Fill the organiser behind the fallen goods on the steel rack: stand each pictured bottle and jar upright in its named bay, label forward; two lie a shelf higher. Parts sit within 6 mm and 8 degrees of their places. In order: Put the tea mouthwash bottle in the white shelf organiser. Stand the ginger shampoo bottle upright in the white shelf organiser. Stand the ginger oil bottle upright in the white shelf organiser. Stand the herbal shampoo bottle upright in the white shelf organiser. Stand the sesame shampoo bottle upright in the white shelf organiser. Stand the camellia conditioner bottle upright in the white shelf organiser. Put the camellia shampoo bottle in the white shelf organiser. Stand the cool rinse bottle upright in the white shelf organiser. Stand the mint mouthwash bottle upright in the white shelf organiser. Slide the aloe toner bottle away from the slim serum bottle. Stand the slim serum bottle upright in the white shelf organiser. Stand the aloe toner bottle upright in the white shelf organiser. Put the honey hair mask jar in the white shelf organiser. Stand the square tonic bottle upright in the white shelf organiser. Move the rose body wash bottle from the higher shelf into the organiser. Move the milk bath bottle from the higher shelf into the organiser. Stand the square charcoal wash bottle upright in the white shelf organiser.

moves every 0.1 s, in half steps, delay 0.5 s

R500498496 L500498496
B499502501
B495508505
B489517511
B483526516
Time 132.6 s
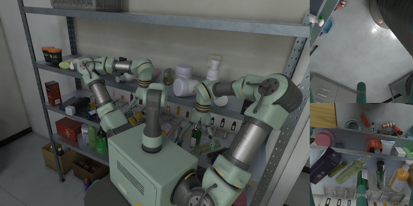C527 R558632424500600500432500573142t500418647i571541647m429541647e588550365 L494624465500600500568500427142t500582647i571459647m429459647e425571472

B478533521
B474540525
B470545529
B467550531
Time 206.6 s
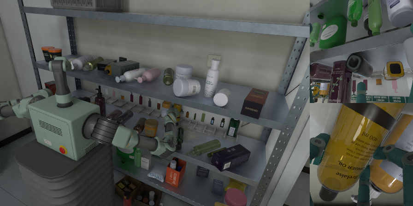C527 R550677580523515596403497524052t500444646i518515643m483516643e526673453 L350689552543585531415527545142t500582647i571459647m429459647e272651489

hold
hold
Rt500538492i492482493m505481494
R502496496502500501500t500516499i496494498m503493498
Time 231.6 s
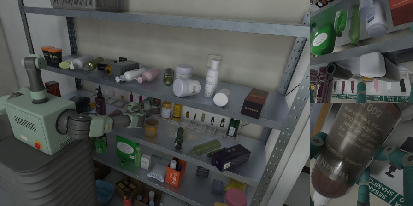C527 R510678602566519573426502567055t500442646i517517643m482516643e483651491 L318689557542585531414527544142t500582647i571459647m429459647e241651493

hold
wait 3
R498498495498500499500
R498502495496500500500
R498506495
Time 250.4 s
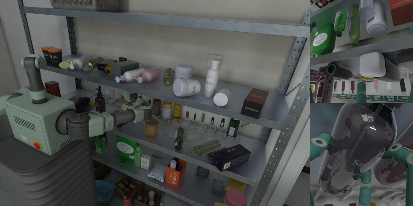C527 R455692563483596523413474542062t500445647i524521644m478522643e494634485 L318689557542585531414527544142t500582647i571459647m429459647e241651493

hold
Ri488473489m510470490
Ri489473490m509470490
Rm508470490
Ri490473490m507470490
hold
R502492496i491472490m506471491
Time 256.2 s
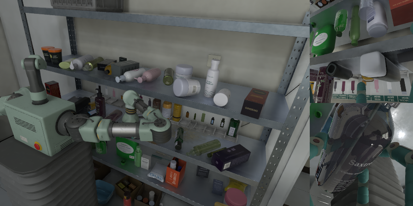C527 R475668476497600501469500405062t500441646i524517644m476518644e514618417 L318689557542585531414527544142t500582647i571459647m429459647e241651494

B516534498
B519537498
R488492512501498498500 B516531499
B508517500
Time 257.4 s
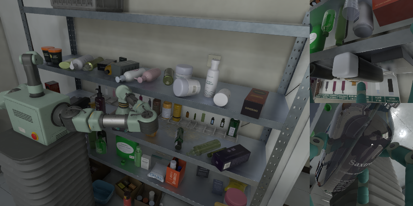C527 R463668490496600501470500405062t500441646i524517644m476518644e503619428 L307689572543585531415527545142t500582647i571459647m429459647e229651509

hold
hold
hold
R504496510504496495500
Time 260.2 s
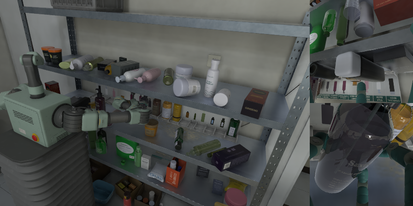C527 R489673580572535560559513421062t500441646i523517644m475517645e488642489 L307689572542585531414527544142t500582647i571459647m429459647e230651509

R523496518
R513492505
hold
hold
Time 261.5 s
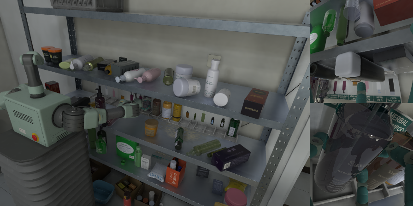C527 R497678604578516560561500421062t500440646i523517644m475517645e473644506 L307689572542585531414527544142t500582647i571459647m429459647e230651508

R500506496
R500506496
R500506496
R500506496
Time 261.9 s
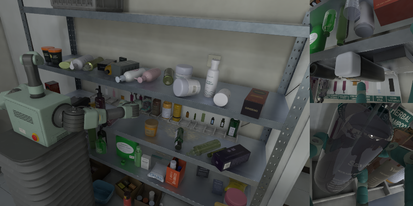C527 R497680604578517560561500420062t500440646i523517644m475517645e473645506 L307689572542585531414527544142t500582647i571459647m429459647e230651508

Ri497474492m509473490
R500502496
R500494496
hold
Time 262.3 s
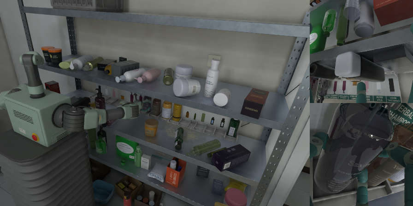C527 R497682604579516560561499420062t500440646i523517644m475517645e473646506 L307689572542585531414527544142t500582647i571459647m429459647e230651508

hold
hold
hold
hold
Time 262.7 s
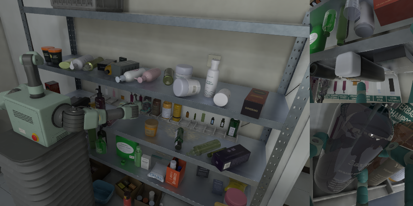C527 R497682604579516560561500420062t500440646i523517644m476517644e472647506 L307689572542585531414527544142t500582647i571459647m429459647e230651508

R499496497t500524498i495490497m505486496
R498496499t500501500i499500500m501500500
Rt500499500i502500500m499501500
R498496499t500498500i503500500m498500500
Rt500498500i504500500m496500500
R498498499t500495500i513504501m487504501
R498498499t500487500i532514501m469514501
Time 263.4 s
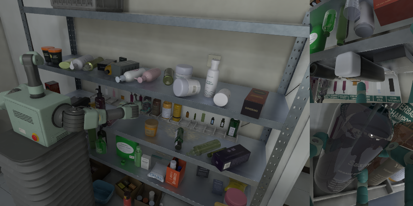C527 R497682604579516560561500420063t500440646i523517644m475517645e472647506 L307689572542585531414527544142t500582647i571459647m429459647e230651508

R498498499t500486501i540517499m462517499
Rt500493501i524511500m477511500
R499494497t500502501i507503500m494503500
R501496498t500507501i497499501m497501500
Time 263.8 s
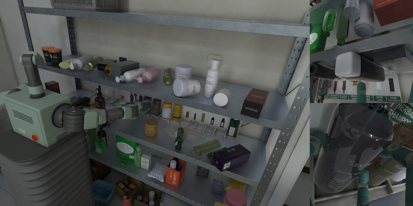C527 R497682604579516560561500420069t500436645i525520645m474519645e472647507 L307689572542585531414527544142t500582647i571459647m429459647e230651508

R501492498t500508500
R501490498t500507500i498499500m497501499
R499490497
R499492497m501500500
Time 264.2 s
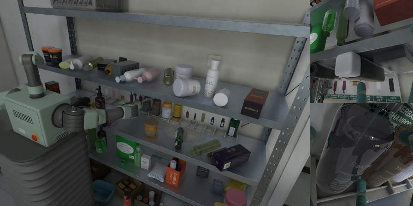C527 R496682605578516560561500421125t500423646i561535646m444532647e471646507 L307689572543585531414527544142t500582647i571459647m429459647e230651509

Rt500501500
hold
hold
hold
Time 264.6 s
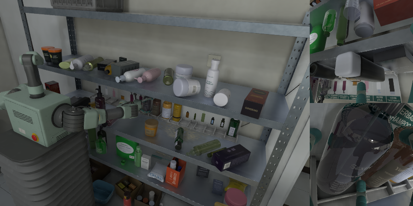C527 R496681605578516560561500420118t500431647i558533647m442533647e471646507 L307689572542585531414527544142t500582647i571459647m429459647e230651509

R498494495
R491490490
R480480481501502503500
R467474471503502508500
R458474465508504523500
R455480462512506538500
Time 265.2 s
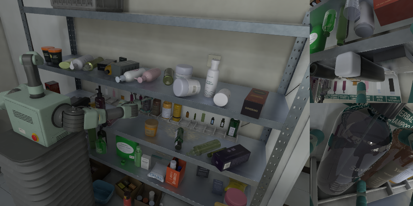C527 R496680605578516560561500420116t500434647i557533647m443533647e471646507 L307689572542585531414527544142t500582647i571459647m429459647e230651509

R463490465518510551500
R468502467520514560500
R477510471522518566500
R479514472522522566500
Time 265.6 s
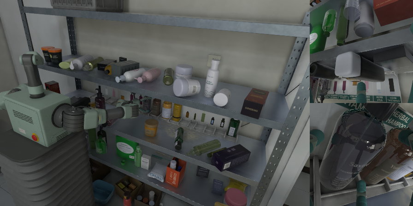C527 R493678603579517559560501420116t500434647i557533647m443533647e473645506 L307689572542585531414527544142t500582647i571459647m429459647e230651509

R482516471521524565500
R483516469519526564500
R482516466516530565500
R482516464512532564500e510504487
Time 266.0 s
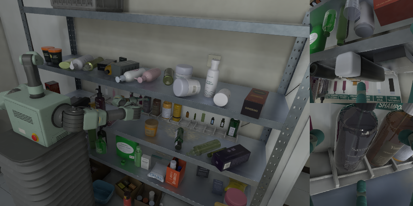C527 R485677597574533558552525418116t500434647i557533647m443533647e476646502 L307689572543585531414527544142t500582647i571459647m429459647e230651509

R483516463511534561500
R484516461509536560500
R481514457507538561500
R480510455505540561500
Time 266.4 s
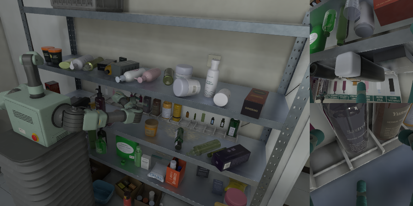C527 R481680592564555554524552418116t500434647i557533647m443533647e478649499 L307689572542585531414527544142t500582647i571459647m429459647e230651509

R477506451503542560500
R473504450501542559500
R471502449498542558500
R468500448496544557500
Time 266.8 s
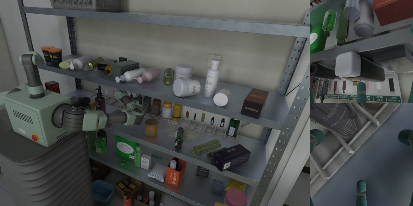C527 R478684586549573547484560422116t500434647i557533647m443533647e481651496 L307689572543585531414527544142t500582647i571459647m429459647e230651509

R462496445493544558500
R456494445491544557500
R451492445488544556500
R445490445486546555500
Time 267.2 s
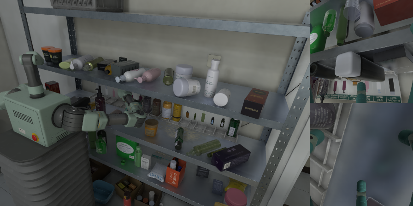C527 R473687578530587539444549433116t500434647i557533647m443533647e484651492 L307689572542585531414527544142t500582647i571459647m429459647e230651509

R438488446482546553500
R430486449480544552500
R429486453479542550500
R431486458479538545500
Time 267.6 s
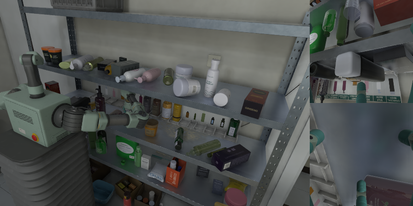C527 R465687568506595531415522451116t500434647i557533647m443533647e488649487 L307689572542585531414527544142t500582647i571459647m429459647e230651509

R446488469483528536500
R464490478488518523500
R483494489493508512500
R494496493
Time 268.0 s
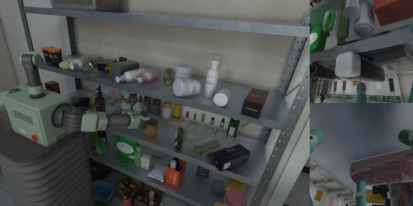C527 R452685558479595522403483481116t500434647i557533647m443533647e491647482 L307689572542585531414527544142t500582647i571459647m429459647e230651509

hold
hold
R494498498499502502500t500495500i504502500m496502500
R485498500497506503500t500493500i507504500m494504500
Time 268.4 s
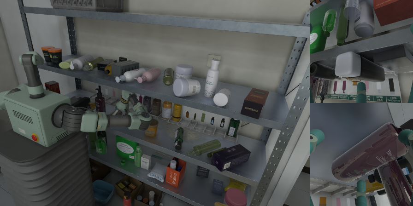C527 R442684553464592518407464499116t500434647i557533647m443533647e492647480 L307689572542585531414527544142t500582647i571459647m429459647e230651509

R468498504492512503500
R453498509488518504500
R447500513484520502500
R449502518485522500500
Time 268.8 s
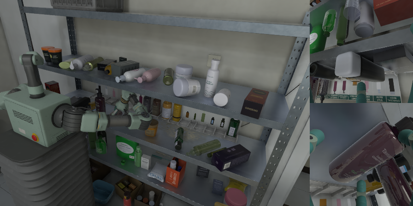C527 R441683553462591517408462501118t500433647i558533647m442533647e492647480 L307689572542585531414527544142t500582647i571459647m429459647e230651509

R461502516487518499500
R476502510492512499500
R490500502
R498498499
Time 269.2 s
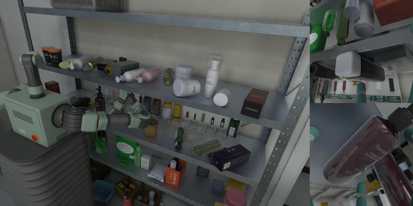C527 R435683554462591515409460510130t500427647i564537647m437537647e491646483 L307689572542585531414527544142t500582647i571459647m429459647e230651509

hold
hold
hold
hold
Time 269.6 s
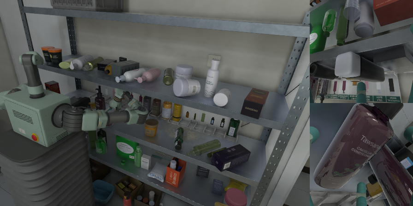C527 R429684557464592512410462522130t500427647i564537647m437537647e487644491 L307689572543585531414527544142t500582647i571459647m429459647e230651509

hold
R497502501499502497500
R495506507498506495500
R489514515495510491500
R486522522494514489500
R486528522494514489500
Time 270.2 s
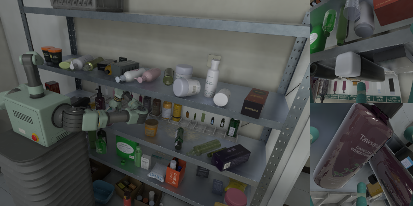C527 R429684557464592512410462522130t500427647i564537647m437537647e486644491 L307689572542585531414527544142t500582647i571459647m429459647e230651509

R488530519495512491500
R492524510e479518519
R495516502499504497500
R499508497
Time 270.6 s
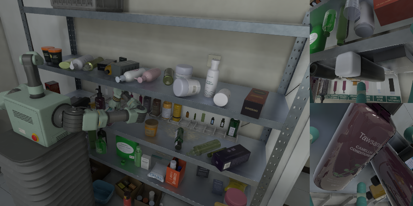C527 R427686559467594511410466527130t500427647i564537647m437537647e485643493 L307689572542585531414527544142t500582647i571459647m429459647e230651509

R501502498
hold
hold
hold
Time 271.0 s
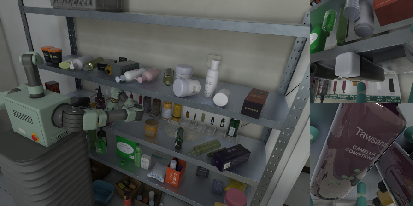C527 R425692563473596510410471534130t500427647i564537647m437537647e481644498 L307689572542585531414527544142t500582647i571459647m429459647e230651509

Rt500509500i493496500m507496500
Rt500513500i490494500m510494500
Ri490494500m510494500
Rt500506500i490494500m510494500
Rt500497500i499500500m500499500
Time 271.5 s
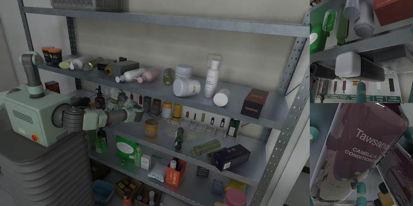C527 R425693563473596510410471534130t500427647i564537647m437537647e480646499 L307689572542585531414527544142t500582647i571459647m429459647e230651509

Rt500506501i484491500m516490500
Rt500521501i468481496m532481496
R502498496t500537495i455473486m546473486
hold
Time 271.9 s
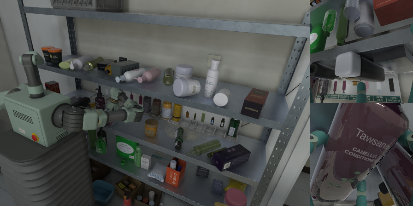C527 R425692563473596510410471534108t500438647i554531647m446531647e480646499 L307689572542585531414527544142t500582647i571459647m429459647e230651509

Rt500539493i474478488m526478488
Rt500531496i492483497m507483497
Rt500522498i502487500m497486500
Rt500517499i508488501m492488501
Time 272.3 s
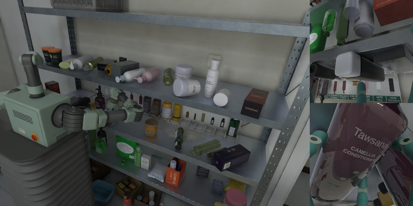C527 R425692563473596510410471534087t500438648i538527647m462527647e480646499 L307689572543585531414527544142t500582647i571459647m429459647e230651509

Rt500514500i510490501m489490501
R503496497t500512500i508495501m492495501
R506494496t500511501i509496501m491496501
R511492494t500510501i509496501m491496501
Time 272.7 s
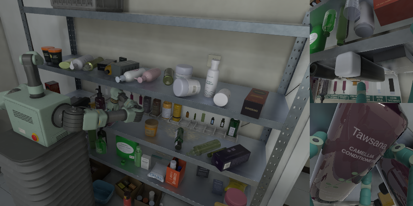C527 R425693563473596510410471534073t500440647i527526645m474526645e480646499 L307689572542585531414527544142t500582647i571459647m429459647e230651509

R517490490t500509500i509496500m491496500
R522490488t500508500
R528490486i506496500m494496500
R530492484t500507500i504497500
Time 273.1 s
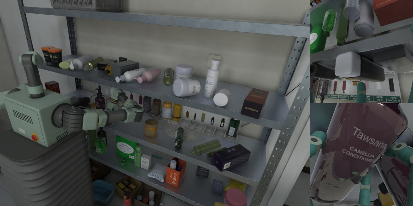C527 R425693563473596510410471534079t500438646i530527646m470527646e480646499 L307689572543585531414527544142t500582647i571459647m429459647e230651509

R530494486
R524498488i503497500m496496500
R516500492
R509500493
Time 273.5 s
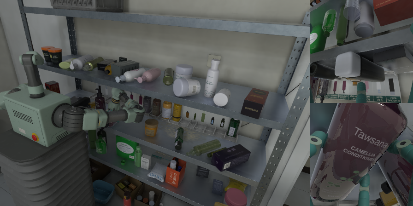C527 R428692562473596510411471534086t500438646i537527646m464528646e482645497 L307689572542585531414527544142t500582647i571459647m429459647e230651509

Ri503496500
hold
Ri504496500
hold
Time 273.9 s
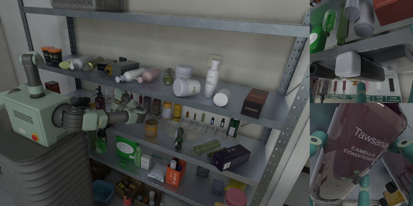C527 R433692560473596511411471534088t500438646i538528646m462528646e484645494 L307689572542585531414527544142t500582647i571459647m429459647e230651508

hold
hold
hold
hold
R499500497
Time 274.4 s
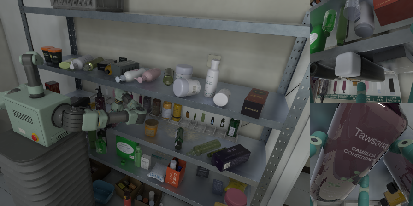C527 R434692560473596510411471534089t500438646i538528646m462528646e485645493 L307689572542585531414527544142t500582647i571459647m429459647e230651509

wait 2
Rt500506501i503498501m496498501
Rt500500501i511503501m489503501
Rt500492501i519507501m480508501
Rt500490501i520508500m479508500
Rt500491500i515505499m485505499
Ri507502499
Rm498500499
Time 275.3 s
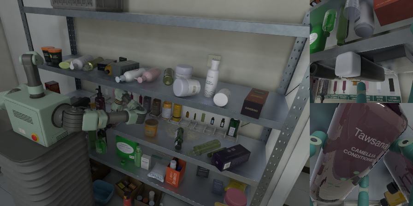C527 R434692560473596510410471534090t500438646i540528646m461528646e485645493 L307689572542585531414527544142t500582647i571459647m429459647e230651509

Rt500501500
Rt500501500
hold
hold
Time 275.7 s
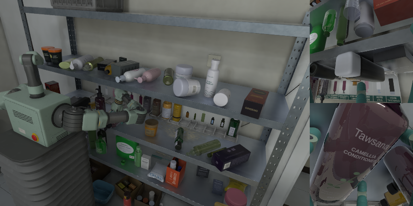C527 R433693560473596510410471534127t500427647i561536647m438536647e485646493 L307689572542585531414527544142t500582647i571459647m429459647e230651509

hold
R501498498499500497500
R501498498498500495500
R499500497496500490500
R496502498494500484500
R496504498492500477500
R496506498491500475500
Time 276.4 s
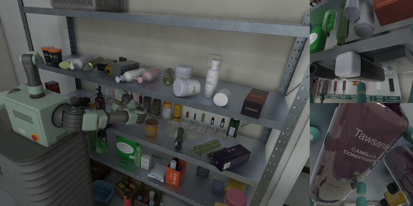C527 R433693560473596510410471534128t500428647i562536647m438536647e485646493 L307689572542585531414527544142t500582647i571459647m429459647e230651509

R498506499491500475500
R498506499491500475500
R499504497490500476500
R500504496492498477500
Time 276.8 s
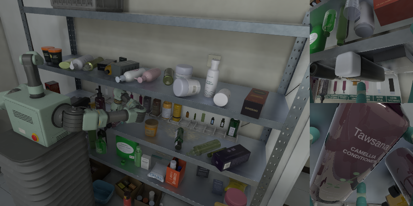C527 R433693560479597508409477535128t500428647i563536647m438536647e483644496 L307689572542585531414527544142t500582647i571459647m429459647e230651509

R502502496494500484500
R502500496498500490500
R502500496498500495500
hold
